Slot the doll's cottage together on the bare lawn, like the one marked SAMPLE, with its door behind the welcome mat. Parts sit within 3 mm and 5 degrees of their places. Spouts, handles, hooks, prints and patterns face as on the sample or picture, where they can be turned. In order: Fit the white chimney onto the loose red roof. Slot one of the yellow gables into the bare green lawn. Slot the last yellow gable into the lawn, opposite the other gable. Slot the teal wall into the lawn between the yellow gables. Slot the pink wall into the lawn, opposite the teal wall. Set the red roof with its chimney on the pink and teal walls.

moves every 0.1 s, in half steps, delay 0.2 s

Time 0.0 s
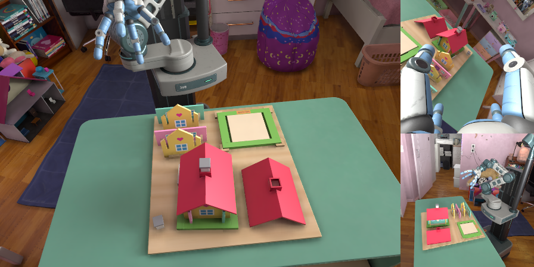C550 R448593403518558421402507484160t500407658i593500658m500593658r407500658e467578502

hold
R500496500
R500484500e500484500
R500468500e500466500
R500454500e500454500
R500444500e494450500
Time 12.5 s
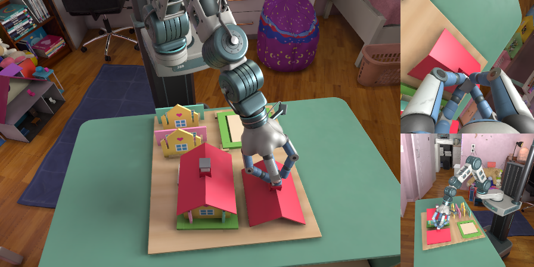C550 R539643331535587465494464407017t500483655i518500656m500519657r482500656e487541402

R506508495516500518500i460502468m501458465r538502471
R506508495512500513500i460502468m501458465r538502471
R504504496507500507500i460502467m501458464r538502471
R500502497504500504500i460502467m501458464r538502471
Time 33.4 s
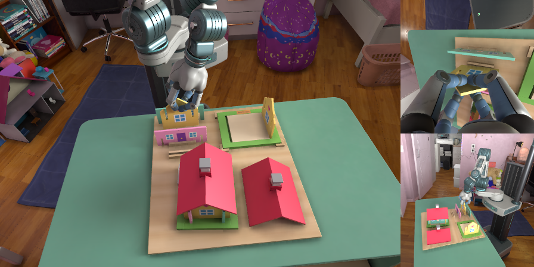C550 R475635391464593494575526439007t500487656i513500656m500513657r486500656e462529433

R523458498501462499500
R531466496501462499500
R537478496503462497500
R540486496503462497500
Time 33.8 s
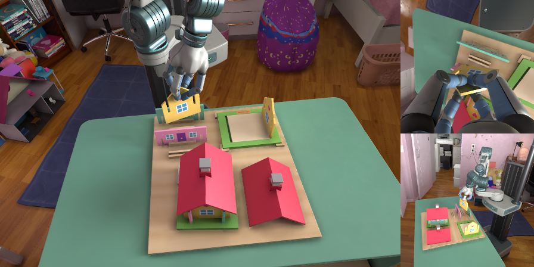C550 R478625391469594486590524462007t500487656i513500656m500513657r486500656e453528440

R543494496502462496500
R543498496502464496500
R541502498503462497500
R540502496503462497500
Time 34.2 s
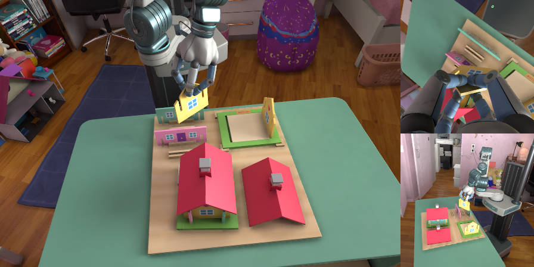C550 R487621390476595480597522489007t500487656i513500656m500513657r486500656e453528441

R541504495503462497500
R541504495503462497500
R543504496503462497500
R543504496503462497500
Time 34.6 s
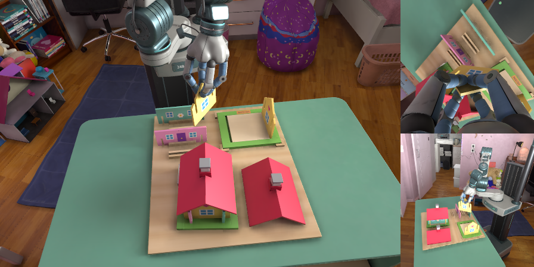C550 R496622390484596476596520517007t500487656i513500656m500513657r486500656e454528440

R543506496504462496500
R544510495506462497500
R541518495504462499500
R540528496504464499500
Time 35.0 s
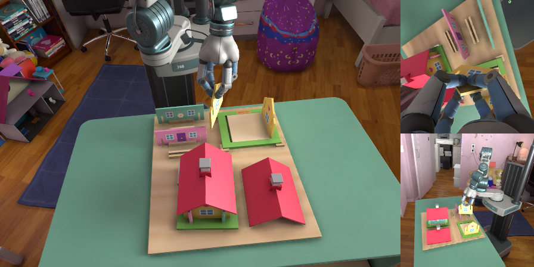C550 R505623389492597475588518544007t500487656i513500656m500513657r486500656e457528439

R530538497503466497500
R520542498503470497500
R508536500501478499500
R503528500501488499500
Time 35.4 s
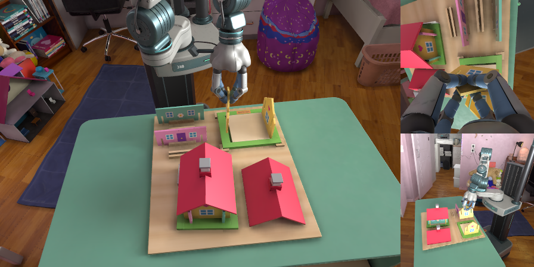C550 R514629388499597477573516566007t500487656i513500656m500513657r486500656e463528436

R500516500500494500500
hold
hold
hold
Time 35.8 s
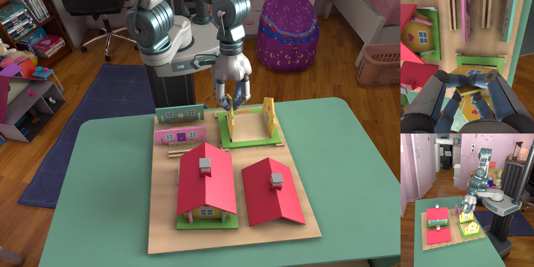C550 R515635388502598478566515574007t500487656i513500656m500513657r486500656e466529434

R500506500
R500514500500502497500
R500516500
R499512499500500500500
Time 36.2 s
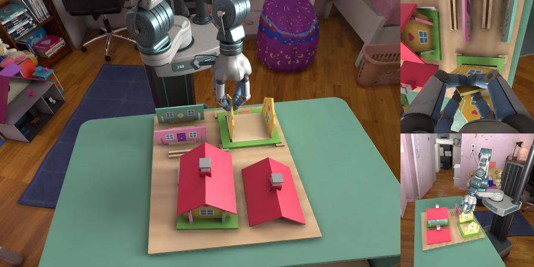C550 R515635388502598478565515574007t500487656i513500656m500513657r486500656e466529434

R501508499
R501506499
R500506497
hold
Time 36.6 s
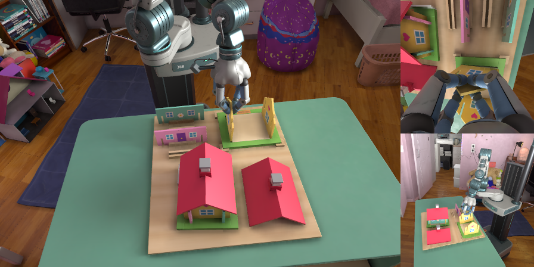C550 R515638388502598478566515574007t500487656i513500656m500513657r486500656e467529433

hold
R500502500
Rt500520488
hold
R500502500499500499500
R498506507492500500500
R498510513484500501500
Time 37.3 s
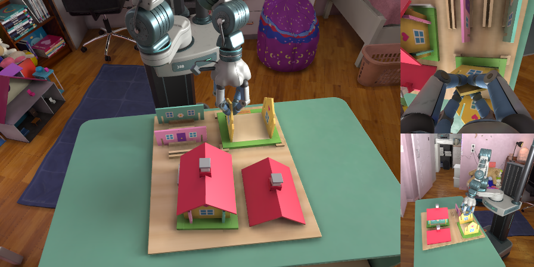C550 R515639387503598478566515574007t500487656i513500656m500513657r486500656e468529432

R499512511486500499500
R500512506
R499512501
R500514503499500501500i468501477m500467476r531501477
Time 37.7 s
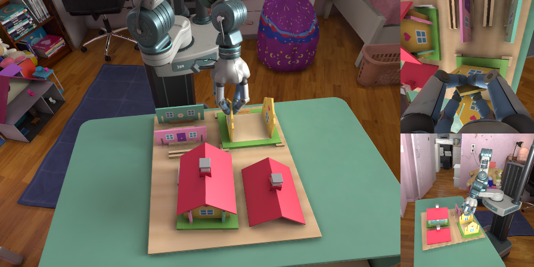C550 R515640389503596471566520572007t500487656i513500656m500513657r486500656e468529434

R498516504497500500500e506508497
R497518506494498500500e503508500
R495518507494500500500
R498522507494500500500
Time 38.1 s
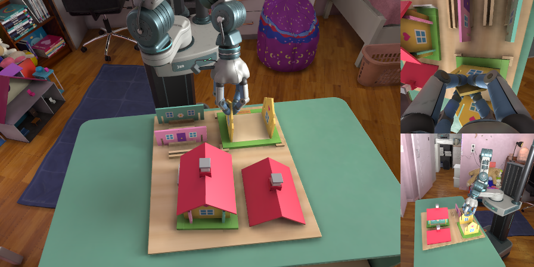C550 R515641389504595469566521572007t500487656i512500656m500513656r486500656e468529434

R500524506496500501500i468501476m500467475r532501477
R497526506496498501500t500522486m500467476
R498528504e516512499
R499530501499500501500
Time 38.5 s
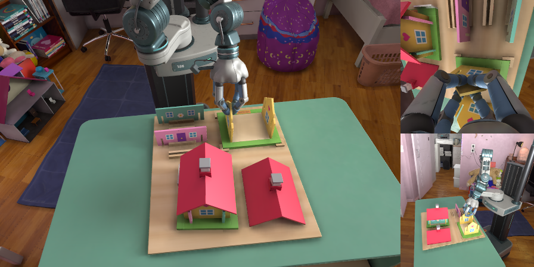C550 R515642391504593465566524571006t500487656i512500656m500513656r487500656e469530435

Rt500522486i467500475m500466475r533500476
Rt500523485i466500474m500465474r534500475
Rr534500474
R496528498m500465473
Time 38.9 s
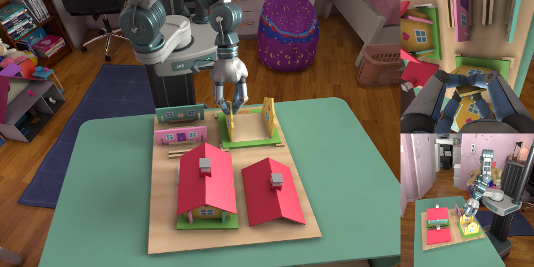C550 R515643391505592462566525570006t500488656i512500656m500513656r487500656e469530436

R496526498
R496516498
R496508498t500518489i473500481m500472481r527500482
R497506500t500506497i490500495m500490495r510500495
